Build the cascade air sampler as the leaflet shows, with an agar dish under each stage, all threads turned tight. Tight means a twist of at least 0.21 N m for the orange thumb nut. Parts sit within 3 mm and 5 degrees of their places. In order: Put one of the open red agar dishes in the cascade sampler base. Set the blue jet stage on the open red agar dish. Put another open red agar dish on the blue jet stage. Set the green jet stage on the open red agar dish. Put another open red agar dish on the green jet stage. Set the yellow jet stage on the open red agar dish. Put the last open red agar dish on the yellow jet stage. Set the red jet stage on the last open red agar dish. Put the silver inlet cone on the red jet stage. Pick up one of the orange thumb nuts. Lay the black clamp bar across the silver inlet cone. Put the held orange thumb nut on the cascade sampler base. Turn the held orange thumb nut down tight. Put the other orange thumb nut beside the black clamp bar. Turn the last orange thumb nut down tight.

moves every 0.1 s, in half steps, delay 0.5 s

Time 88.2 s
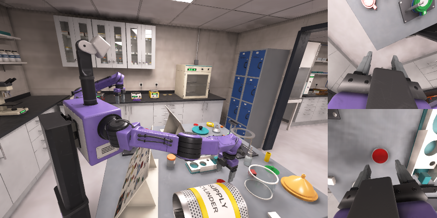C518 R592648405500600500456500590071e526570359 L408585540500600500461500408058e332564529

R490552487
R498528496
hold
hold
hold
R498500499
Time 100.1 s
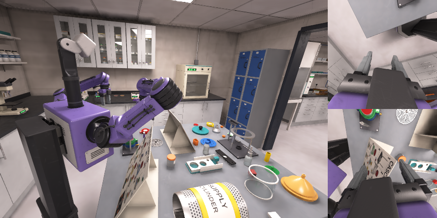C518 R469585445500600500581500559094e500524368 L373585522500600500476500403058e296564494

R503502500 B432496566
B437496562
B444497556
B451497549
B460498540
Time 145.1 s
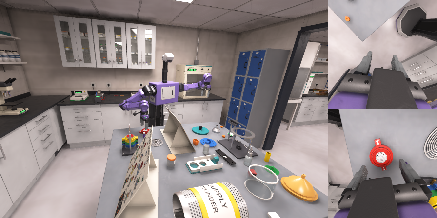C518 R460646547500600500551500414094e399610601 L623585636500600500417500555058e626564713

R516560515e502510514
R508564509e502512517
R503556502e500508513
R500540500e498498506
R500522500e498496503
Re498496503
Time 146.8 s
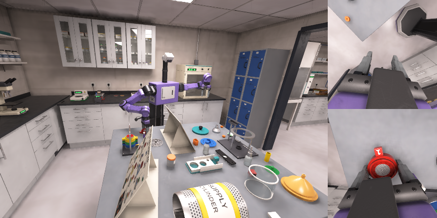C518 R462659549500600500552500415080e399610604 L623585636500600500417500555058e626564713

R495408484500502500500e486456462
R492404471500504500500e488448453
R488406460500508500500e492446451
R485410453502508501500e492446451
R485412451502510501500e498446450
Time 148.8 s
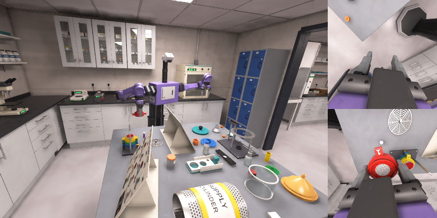C518 R452601516500600501535501407080e400576575 L623585637500600500417500555058e626564713

R473518419497508500500
R477518425497508500500
R479514439
R484510455497504500500
R491506473
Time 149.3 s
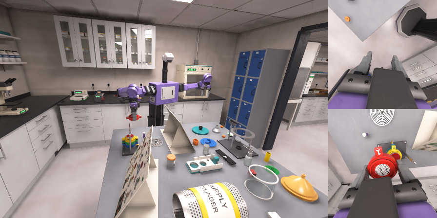C518 R445603495501600501528501404080e407566566 L623585636500600500417500555058e626564713

R495504486
hold
hold
hold
hold
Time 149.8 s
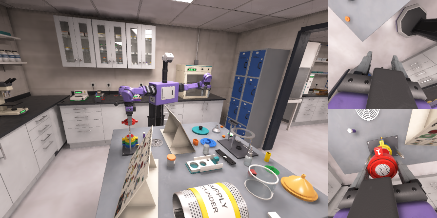C518 R441606482501600501525500403080e414561561 L623585636500600500417500555058e626564713

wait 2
R499520502
R499546504
R498584503
R499608502500502500500
R497618500
R499610502
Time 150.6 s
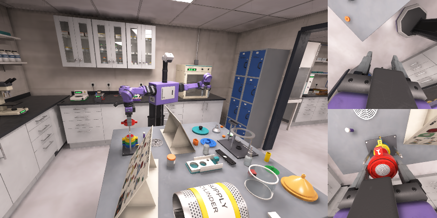C518 R441606481501600500525500403080e414561561 L623585636500600500417500555058e626564713

R499580502
R502550501
R502526501
R502518501
hold
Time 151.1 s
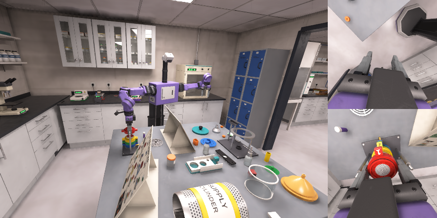C518 R441627482500600501524501403080e413565561 L623585636500600500417500555058e626564713

hold
hold
R500500500
hold
hold
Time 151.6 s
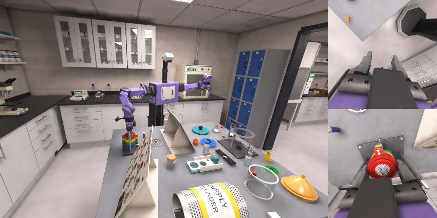C518 R441635482500600500524500403080e414567560 L623585637500600500417500555058e626564713

hold
R500500500500500500510
R500500500500500500506
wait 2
R500498500
R500474500
R500444500
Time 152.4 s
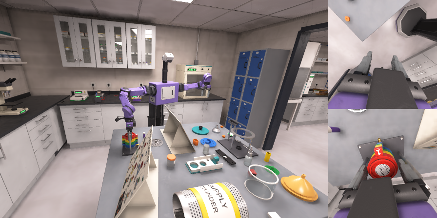C518 R441635482500600500524500403086e414567560 L623585636500600500417500555058e626564713

R500406500
R502380501
R510374507
R523380520
R548406539
R574430559502498501460
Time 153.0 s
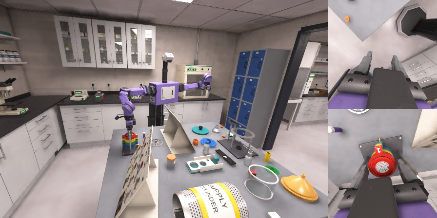C518 R441627482500600500524500403086e413565561 L623585636500600500417500555058e626564713

R593450576
R603460583
R606464588
R608466590
R608466590
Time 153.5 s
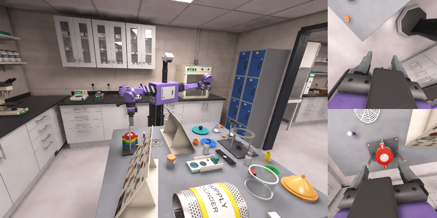C518 R448605487500600500524499403072e412562563 L623585636500600500417500555058e626564713

R608466590e517476491
R611466589e525470487
R611466589
R611466589
R608466590
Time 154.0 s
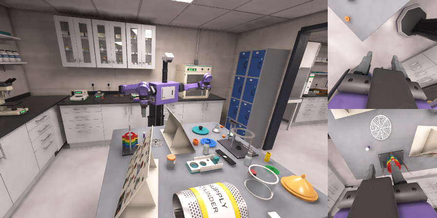C518 R469597505500600499524499403046e411559563 L623585636500600500417500555058e626564713

R600468584
R589474575
R563482553
hold
hold
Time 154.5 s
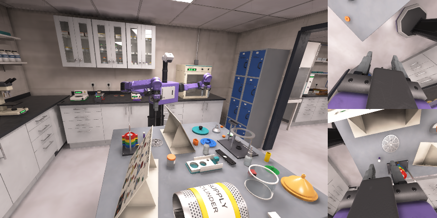C518 R492589523500600500525500403046e418551561 L623585636500600500417500555058e626564713

hold
hold
hold
B500500502
B501500511
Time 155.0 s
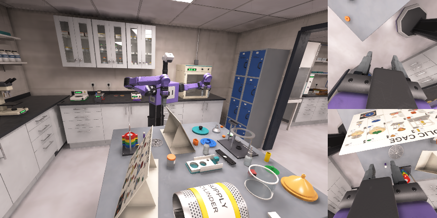C518 R504585533500600500524500403046e425543559 L623585637500600500417500555058e626564713

B501500526
R503500500 L502500501 B502500543
R506498502 B503500557
L504500505 B504500567
B504500575
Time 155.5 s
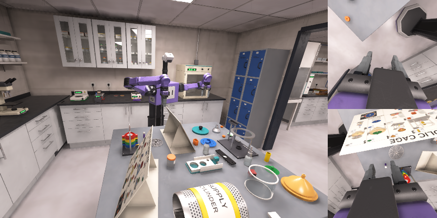C518 R505586533500600500525500403046e426543559 L623585637500600500416500555058e626564714

R502500501 L500500503 B504500578
B504500578
B505500574
B504500566
B504500556
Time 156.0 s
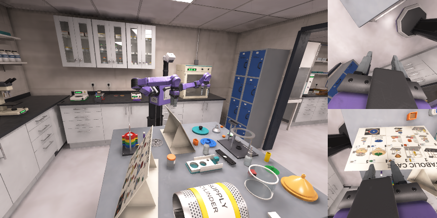C518 R533585537500600501544501410046e450543546 L628585662500600500407500537058e615564738

B503500543
B503500527
R497500498 L498498496
R495500496
L499500494
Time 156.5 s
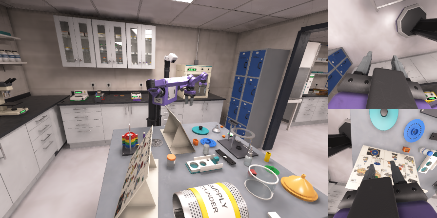C518 R565586548500600500565501424046e482543537 L627585693500600500401500513058e596564763

R497500498 L500500497
hold
hold
hold
hold
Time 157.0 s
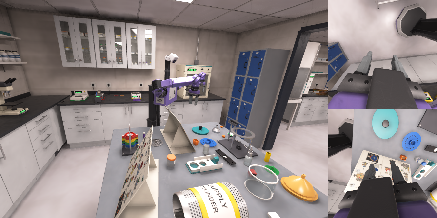C518 R571586551500600500568500427046e489543536 L626585699500600500400500508058e592564767

R503504500
R523518503501500498500
R550536508502500497500
R576556513504500495500
R593570516505500494500
R603576516506500492500
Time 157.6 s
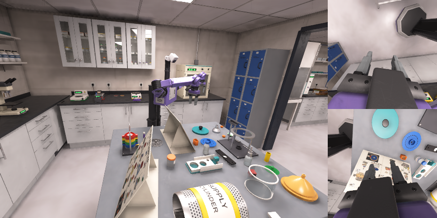C518 R570585551500600500568500427046e489543536 L626585698500600500400500509058e592564767

R608580517507500490500
R608578517507500490500e590528511
R607580518506500489500
R605580517504500491500
R607580518506500489500
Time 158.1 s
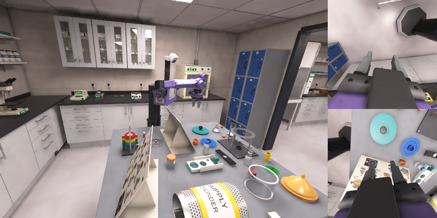C518 R583595553502600503568501427046e501543537 L626585698500600500400500509058e592564767

R608578517507500490500
R608578517507500490500
R606578516504500491500
R603578516504500491500e585564550
R593570516504500491500
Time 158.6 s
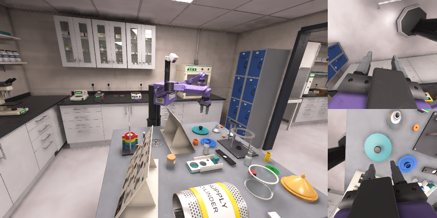C518 R605612556507599508568501427046e521549541 L626585698500600500400500509058e592564767

R582560515504500491500
R560544510
R542530507502502494500
R523516503
hold
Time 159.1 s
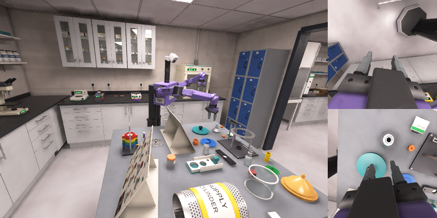C518 R627628560512599512568501427046e540561551 L626585698500600500400500509058e592564767

hold
hold
hold
R514514511
R527532518
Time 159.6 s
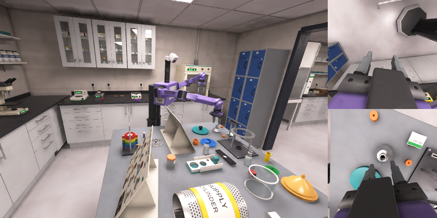C518 R638636562515598514568501427046e547567557 L626585698500600500400500509058e592564767

R527554521
R517562513
R508556506
R502540501498500499500
R500522497
R498510499
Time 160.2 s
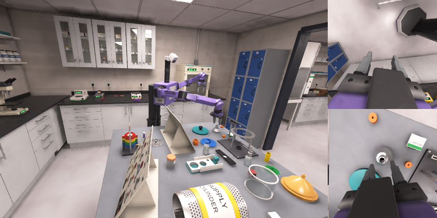C518 R640639564515598514568500427046e550570562 L626585698500600500400500509058e592564767

hold
hold
hold
hold
R500498500500500500475
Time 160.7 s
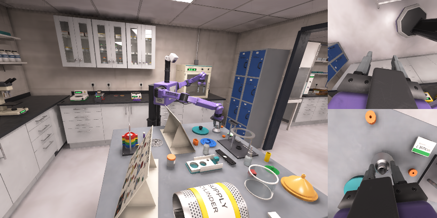C518 R642648565515598514568500427046e552575565 L626585698500600500400500509058e592564767

hold
hold
hold
R498484499
R498452499500500500494
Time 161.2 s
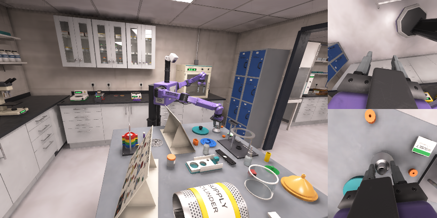C518 R642648565516598514568500427038e552575564 L626585698500600500400500509058e592564767

R489420494e482456471
R472398491500502500500e465442451
R447396480500504500500e439430431
R423400469502506501500e419426421
R405408460502506501500e405430420
